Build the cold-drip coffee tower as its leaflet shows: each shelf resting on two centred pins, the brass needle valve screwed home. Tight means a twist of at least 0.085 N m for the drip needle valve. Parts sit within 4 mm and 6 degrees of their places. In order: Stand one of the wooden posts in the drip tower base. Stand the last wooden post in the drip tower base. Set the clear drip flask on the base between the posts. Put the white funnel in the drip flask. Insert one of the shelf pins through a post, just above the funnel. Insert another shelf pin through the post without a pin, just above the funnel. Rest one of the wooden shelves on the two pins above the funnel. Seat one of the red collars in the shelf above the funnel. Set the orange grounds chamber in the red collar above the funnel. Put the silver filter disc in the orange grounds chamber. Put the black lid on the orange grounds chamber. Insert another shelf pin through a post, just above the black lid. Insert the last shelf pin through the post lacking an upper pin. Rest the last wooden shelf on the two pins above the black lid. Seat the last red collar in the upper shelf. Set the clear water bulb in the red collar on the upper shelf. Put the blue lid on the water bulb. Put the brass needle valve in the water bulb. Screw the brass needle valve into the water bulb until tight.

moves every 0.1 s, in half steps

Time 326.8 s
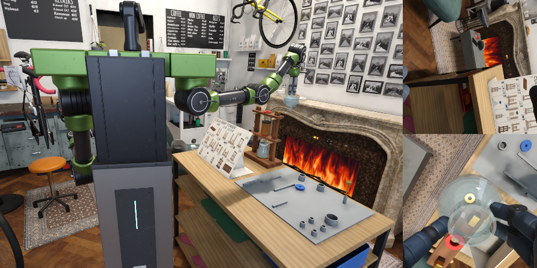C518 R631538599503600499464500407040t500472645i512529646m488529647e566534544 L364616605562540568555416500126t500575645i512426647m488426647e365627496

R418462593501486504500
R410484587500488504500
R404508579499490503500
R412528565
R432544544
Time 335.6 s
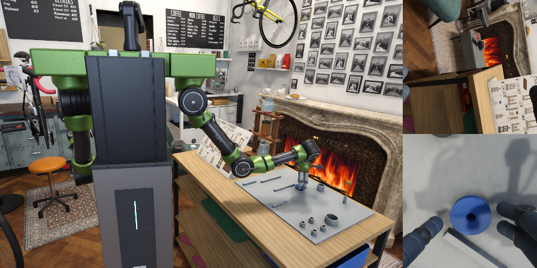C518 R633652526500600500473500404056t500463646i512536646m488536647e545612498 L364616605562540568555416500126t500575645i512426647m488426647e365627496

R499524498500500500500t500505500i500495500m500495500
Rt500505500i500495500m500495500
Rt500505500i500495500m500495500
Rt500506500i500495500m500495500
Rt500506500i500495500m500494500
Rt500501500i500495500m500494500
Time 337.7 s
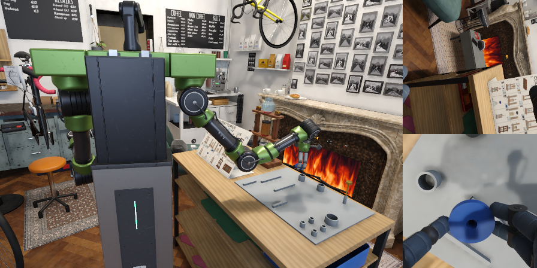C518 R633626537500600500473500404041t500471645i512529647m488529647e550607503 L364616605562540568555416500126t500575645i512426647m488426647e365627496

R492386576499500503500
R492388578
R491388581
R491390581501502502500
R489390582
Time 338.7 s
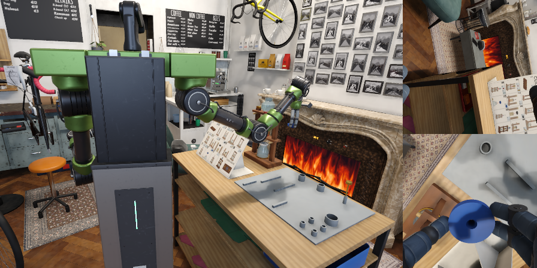C518 R629578573498600499472499404041t500471645i512529647m488529647e565579526 L364616605562540568555416500126t500575645i512426647m488426647e365627496

R479390582
R476392581
R472392582
R469396583
R464400588499502498500
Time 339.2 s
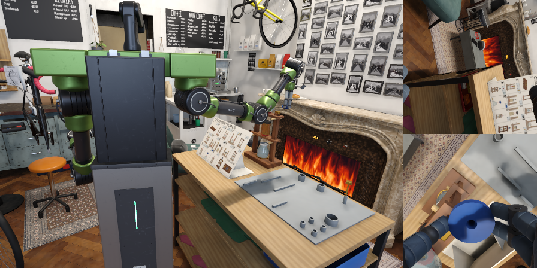C518 R623556591498600499472498404041t500471645i512529647m488529647e566560539 L364616605562540568555416500126t500575645i512426647m488426647e365627496

R458406590
R453412594
R446426597
R439444602
R441474595
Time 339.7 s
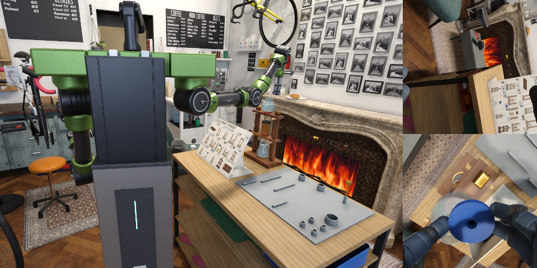C518 R613540613498600498471498404041t500471645i512529647m488529647e560541552 L364616605562540568555416500126t500575645i512426647m488426647e365627496

R450508576
R465530548
R483534522
R491526506
R497512499
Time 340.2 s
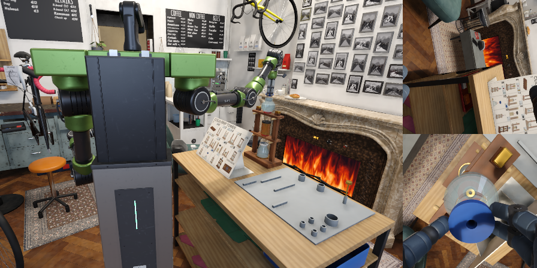C518 R607545622499600498471498404041t500471645i512529647m488529647e555543558 L364616605562540568555416500126t500575645i512426647m488426647e365627496

hold
hold
hold
hold
R498502494497500499500
R497506493
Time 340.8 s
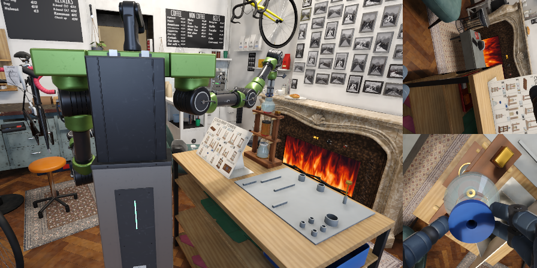C518 R607546622499600498471498404041t500471645i512529647m488529647e555543558 L364616605562540568555416500126t500575645i512426647m488426647e365627496

R495510493
R496512495
R497514497
R499514496
hold
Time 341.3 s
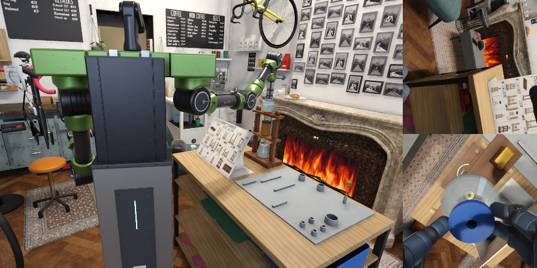C518 R607549621499600497471497404041t500471645i512529647m488529647e555546558 L364616605562540568555416500126t500575645i512426647m488426647e365627496

hold
hold
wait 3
R496498495
hold
hold
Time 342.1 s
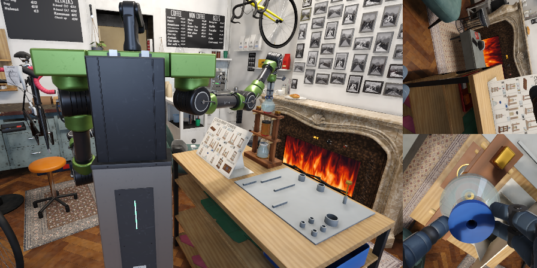C518 R607550621499600497471497404041t500471645i512529647m488529647e555547558 L364616605562540568555416500126t500575645i512426647m488426647e365627496

hold
Rt500506499i500492498m500492498
Rt500502500i500497500m500497500
Rt500499500i500501500m500501500
Rt500498500i500503500m500503500
Rt500497500i500504500m500504500
R499496496t500496500i500505500m500505500
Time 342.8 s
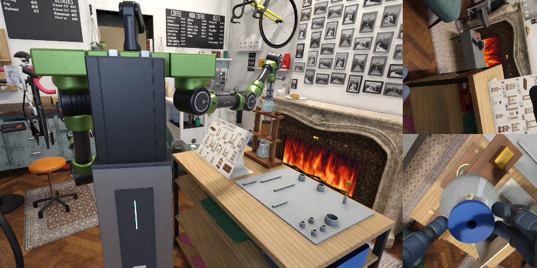C518 R607550621499600497471497404047t500468645i512532647m488532647e555547558 L364616605562540568555416500126t500575645i512426647m488426647e365627496

R499478496t500491500i500508500m500508500
R500458494
R510440481i500504500
R523436461t500505500i500495500m500495500
R547448434t500505500i500495500m500495500
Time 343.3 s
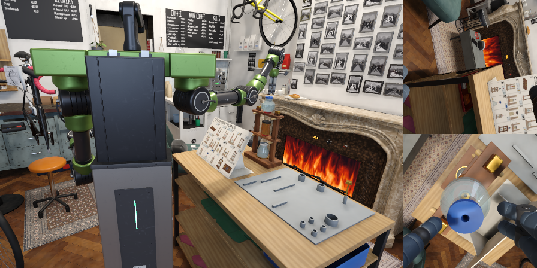C518 R610540618499600497471497404057t500463645i512536647m488537647e556540557 L363616605562540568554416500126t500575645i512426647m488426647e365627496

R563470410t500505500i500495500m500495500
R575496395t500505500i500495500m500494500
R578512392t500501500i500499500m500498500
R576524393t500505499i500496499m500496499
R574532393500502500500t500503500i500497500
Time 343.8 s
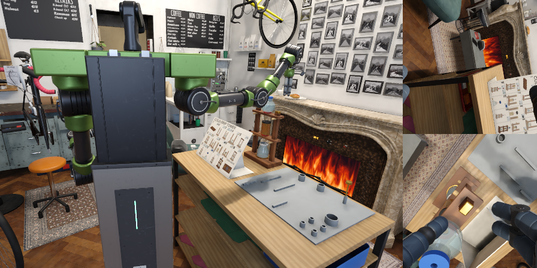C518 R626541596499600497471497404045t500468645i512531646m488531647e566540545 L364616605562540568555416499126t500575645i512426647m488426647e365627496

R570540395500504500500m500497499
R570544395502508499500m500499500
R568548395502510499500
R568550394502514499500
R566554394500516500500
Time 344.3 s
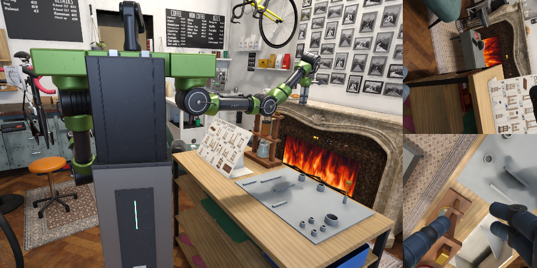C518 R642552574499600499465498406042t500470645i512529647m488529646e573547531 L364616605562540568555416499126t500575645i512426647m488426647e365627496

R564554395500518500500
R563558398500520500500
R560558397501522497500
R558560397501526497500
R557562395501528497500
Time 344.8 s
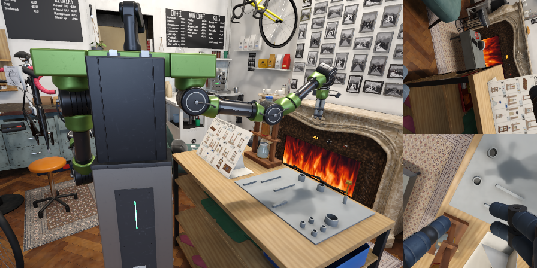C518 R656565552499600499450499414042t500470645i512529647m488529646e577554518 L364616605562540568555416500126t500575645i512426647m488426647e365627496

R556564396499530498500
R553566395499532498500
R551566396499536498500
R549568395501538497500
R544568394501540497500
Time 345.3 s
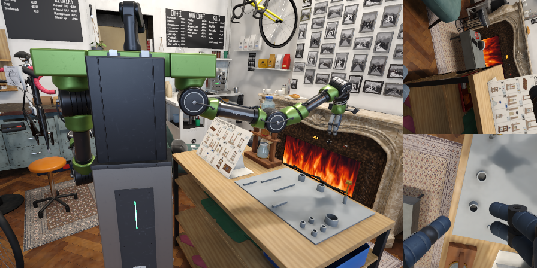C518 R668580530500600500429499430042t500470645i512529647m488529646e578560506 L364616605562540568555416500126t500575645i512426647m488426647e365627496

R540572394501542497500
R536570395499544498500
R531572399499546496500
R524572402499546496500
R516578403499544496500
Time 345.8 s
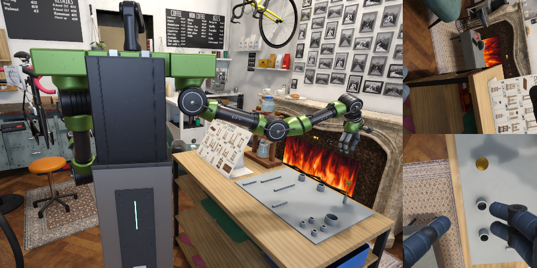C518 R675596508501600500410500457042t500470645i512529647m488529646e577567497 L364616605562540568555416500126t500575645i512426647m488426647e365627496

R505586410499538498500
R496592420499532498500
R491586445499520498500
R489572468499512498500
R493544488
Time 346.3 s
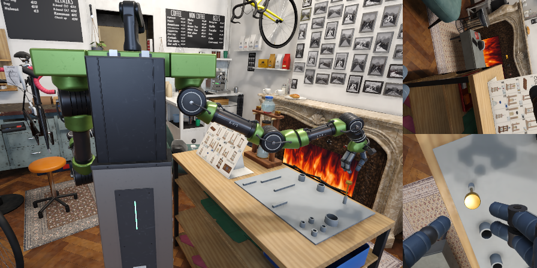C518 R675614495502600499403501474042t500470645i512529647m488529646e573577491 L364616605562540568555416500126t500575645i512426647m488426647e365627496

hold
hold
R497500497
hold
hold
R499518498
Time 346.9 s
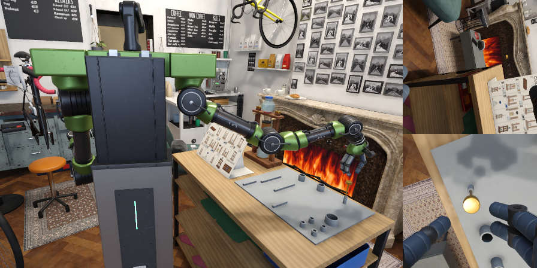C518 R675616495502600499403502475042t500470645i512529647m488529646e572579491 L364616605562540568555416500126t500575645i512426647m488426647e365627496

R499536498503500501500
R497548499
R497546499t500504500i500495500m500496500
R497544499t500505500m500495500
R499536498t500505500i500495500
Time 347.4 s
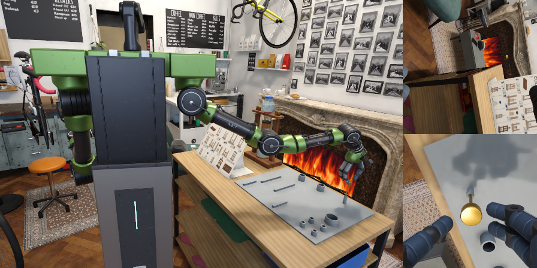C518 R675626495501600500403501475035t500474645i512525647m488526646e572581491 L364616605562540568555416500126t500575645i512426647m488426647e365627496

R499524498t500505500i500495500m500495500
Rt500505500i500495500m500495500
Rt500505500i500495500
Rt500505500i500495500m500495500
Rt500505500i500495500m500496500
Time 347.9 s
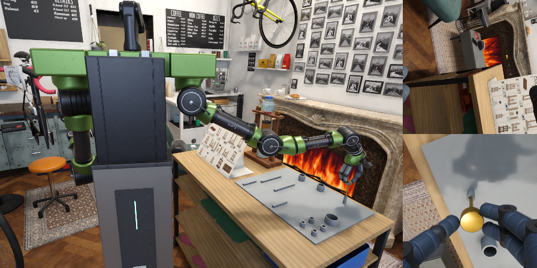C518 R675628495501600500403501475023t500480645i512519647m488520646e571581491 L364616605562540568555416500126t500575645i512426647m488426647e365627496

Rt500505500i500495500m500496500
Rt500499500i500499500m500495500
Rt500501499i500498499m500499500
Rt500510496i500492497m500494498
Rt500519492i500486495m500489496
hold
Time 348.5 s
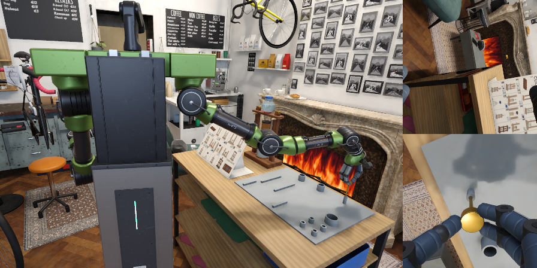C518 R675628495501600500403501475016t500484645i512517647m488517647e571581491 L364616605562540568555416500126t500575645i512426647m488426647e365627496

Rm500488495
R497496499t500515494 L499496496
R497488499e500490500 L499490498e500490500
R497476499e500478500 L499478498e500478500
R499464498e500464500 L497466499e500466500
R499452496e500456500 L497456497e500458500
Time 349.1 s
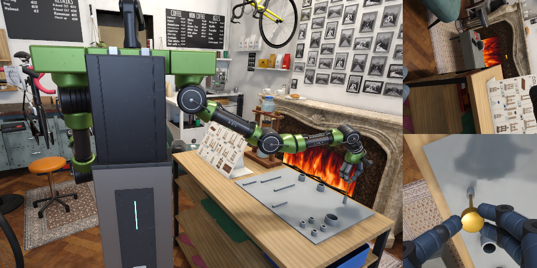C518 R675625495501600500403501475016t500484644i512516647m488517646e571578491 L364612605562540568555416500126t500575645i512426647m488426647e365624496

R499442496e502450499 L497444497e500452500
R499436496t500516493i500486494m500487495e502446499 L499440496e501448502
R499438498t500517493i500485494e502446499 L499440498e501448502
R497442499t500519492i500483493m500485494e500448500 L499444498e500450500
R497448499t500520491i500482493m500484493e500448500 L497450499e500450500
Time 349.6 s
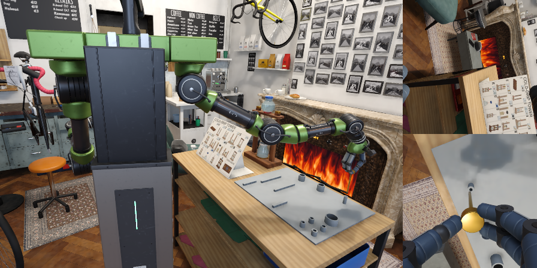C518 R675613495501600500403501475015t500484644i512516646m488517646e571567491 L364600605562540568555416500126t500575645i512426647m488426647e364613496

R497448497t500521490m500483493e500448500 L497450497e500448500
R497446497e500446500 L497448497e500448500
R499444496e502446499 L499446496e500448500
R499446496e502446499 L499448498e500450500
R499448498e500448500 L499450498e502450499
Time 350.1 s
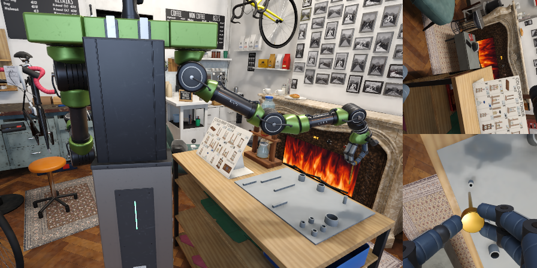C518 R675602495501600500403501475015t500485644i512516646m488517646e571556491 L364589605562540568555416500126t500575645i512426647m488426647e364602496

R497448499e500448500 L499450498e500450500
R497448499e500448500 L497450497e500450500
R497448497e500448500 L497450497e500450500
R497448497e500448500 L497448497e500450500
R499446496e500448500 L499448496e500450500
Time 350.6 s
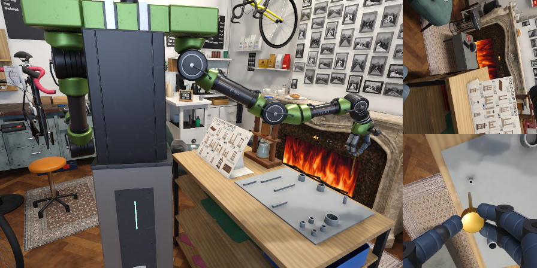C518 R675591495501600500403501475015t500485644i512516646m488517646e571545491 L364578605562540568555416500126t500575645i512426647m488426647e364591496

R499448496e500448500 L499450498e502450499
R499446498e502446499 L499448498e500450500
R497448499e500448500 L497450499e500450500
R497448499e500448500 L497450497e500450500
R497450497e500448500 L497452497e502450499
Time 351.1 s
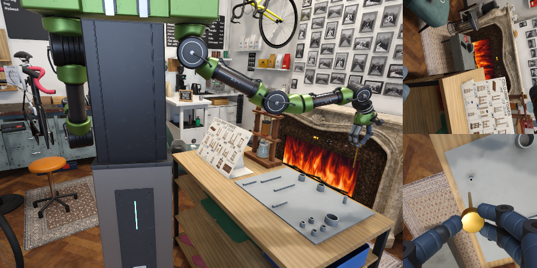C518 R675580495501600500403501475015t500485644i512516646m488517646e571534491 L364567605562540568555416500126t500575645i512426647m488426647e364580496

R497454497e500448500 L499456496e501450497
R497464497e500454500 L499466496e503456497
R499478496e500470500 L499478496e501470497
hold
hold
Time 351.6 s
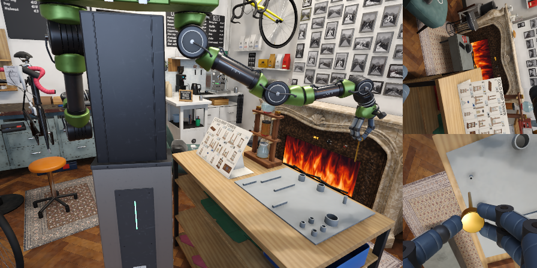C518 R675574495501600500403501475015t500485644i512516646m488517646e571527491 L364561605562540568555416499126t500575645i512426647m488426647e365572496

hold
Rt500520491i500481492
B502502495
B506506488
B510510479
B514514470
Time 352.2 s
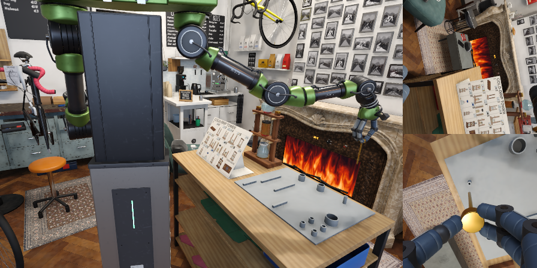C518 R675574490501600500403501477015t500484644i512516646m488517646e569527488 L366560608563540566555416498126t500575645i512426647m488426647e363572501

B518518462
R494494502 B521521455
B524524447
B528527440
B531529435
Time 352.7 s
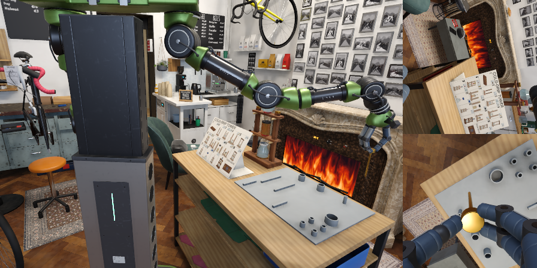C518 R661574455501600500400501497015t500484644i512516646m488517646e558527474 L381561630575540553553416487126t500575645i512426647m488426647e358572524

B533531430
B535533426
B537534423
Rm500482492 B538535421
B539536420
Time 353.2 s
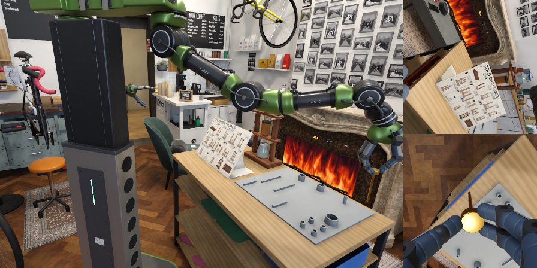C518 R629573410501600499403501525015t500484644i512516646m488517646e537526457 L410561657587540529547416473126t500575645i512426647m488426647e359572562

B539536419
B538535420
B537534422
B536533425
B534532428
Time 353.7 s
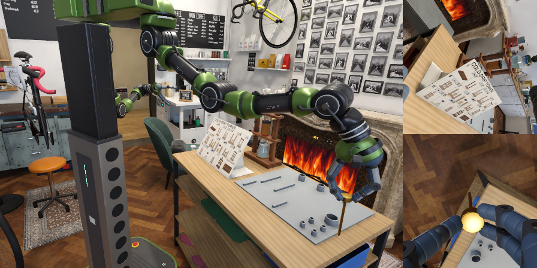C518 R589573377501600499414501550015t500484644i512516646m488517646e510526446 L445561674592540505538416461126t500575645i512426647m488426647e371572600

B532530433
B529527439
B526525445
B523522451
B519519459
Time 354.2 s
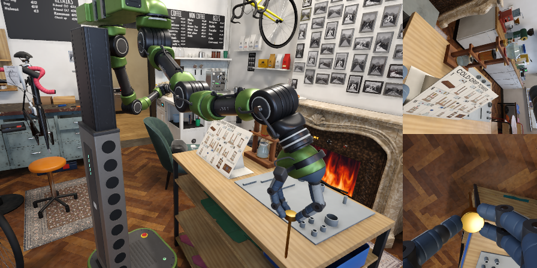C518 R544573357501600499429501571015t500484644i512516646m488517646e488526444 L481561681590540481527416453126t500575645i512426647m488426647e388572625

B515515467
B511511475
B507507484
B503504493
hold
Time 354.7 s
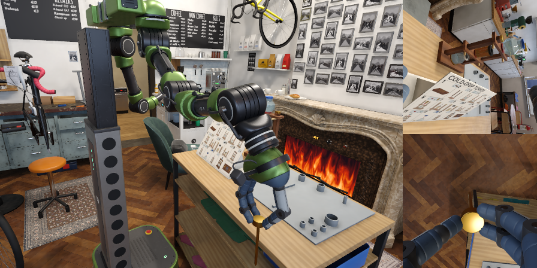C518 R529573353501600499435501576015t500484644i512516646m488517646e480526445 L493561681588540474523416451126t500575645i512426647m488426647e395572633

hold
Rt500519492
hold
hold
B502500497
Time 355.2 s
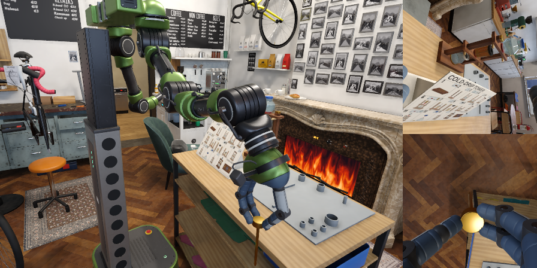C518 R529574353500600499435501576015t500484644i512516646m488516646e480526445 L492561681588540474523416451126t500575645i512426647m488426647e395572633

B510500488
B518501478
B519501477
B510500487
hold
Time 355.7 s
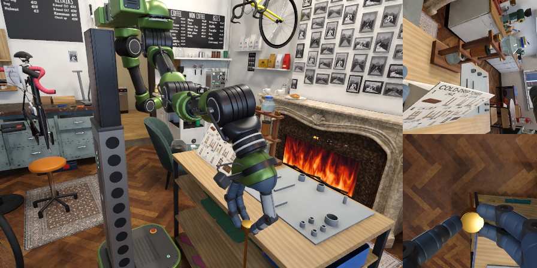C518 R523574350500600499440501580015t500484644i512516646m488516646e479526444 L506561680586540469521416449126t500575645i512426647m488426647e405572637

hold
hold
hold
hold
hold
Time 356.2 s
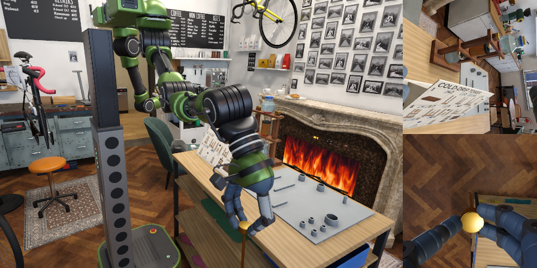C518 R521573349501600499440501580015t500484644i512516646m488516646e478526444 L504560679586540469520416449126t500575645i512426647m488426647e405572637

hold
hold
hold
hold
hold
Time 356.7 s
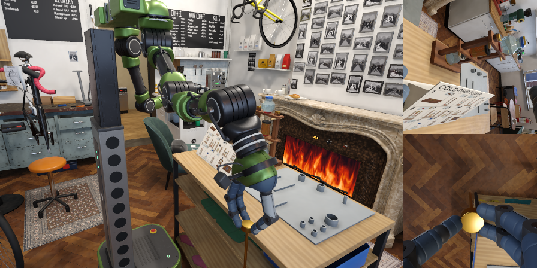C518 R522574349500600499440501580015t500484644i512516646m488516646e479526444 L505561679586540469520416449126t500575645i512426647m488426647e405572637

hold
R492506529 L519500488506500500500t500492500i500509500m500509500
R487516559500498500500t500517493i500483493m500484493 L538500476517502500500t500488500i500512500m500512500
R485526592498494501500 L547498466530504499500t500489500i500511500m500511500
R487526615497488499500 L543498468539506500500t500496501i500502501m500502501
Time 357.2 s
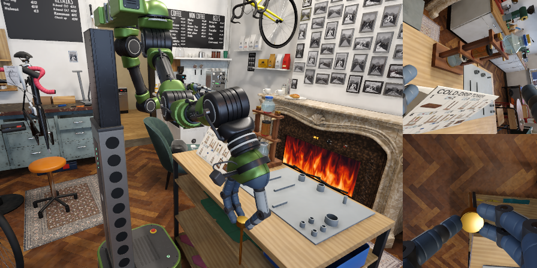C518 R521576357500600498439502579015t500484645i512516646m488516646e477537450 L510561676586542471520421442110t500565646i512437647m488437647e406572637

R494522631496482500500t500516494 L536496471542506498500t500499500i500502500m500502500
R503514639495476498500i500484494m500485494 L531496475547506499500t500495501i500504501m500504501
R512504639495468498500 L525496477547508499500t500486501i500512501m500512501
R520498638495462498500 L524496480547510499500t500500499i500500499m500500499
R526492636493458498500 L524496480547512499500t500498500i500502500m500502500
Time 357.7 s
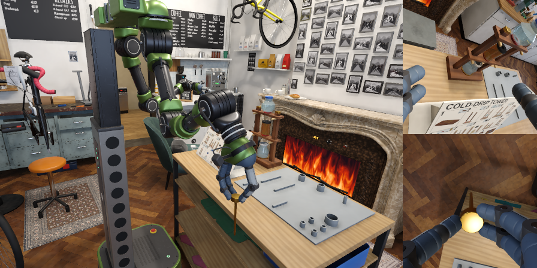C518 R522579386503600494425506566015t500484645i512516646m488516646e472559472 L518561670585550483516445418094t500555647i512444648m488444648e410571636

R532488634492456497500 L524498480547512499500t500507499i500495499m500495499
R535482632492454497500 L523498478545512499500t500504499
R539476631494454496500 L522496480544512498500i500497499m500497499
R543472629494456496500 L522496480544514498500
R545470629496456495500 L522496480544516498500
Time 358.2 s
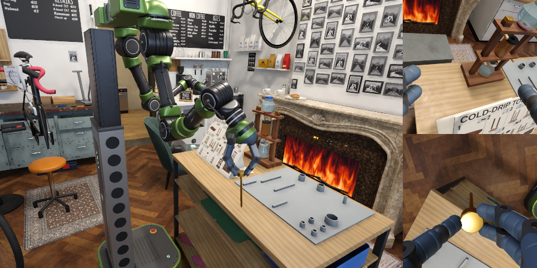C518 R530575414508599489408512538015t500483645i512516646m488516646e469568488 L524560666584553493507476403105t500562646i512440647m488440647e415570636

R546468626496456495500 L524498480545516499500
R548466625496458495500 L524498480545516499500
R551464624497460497500 L524498480545518499500
R551462624497460497500 L524498480545518499500
R551458622499462496500 L526496479542518498500
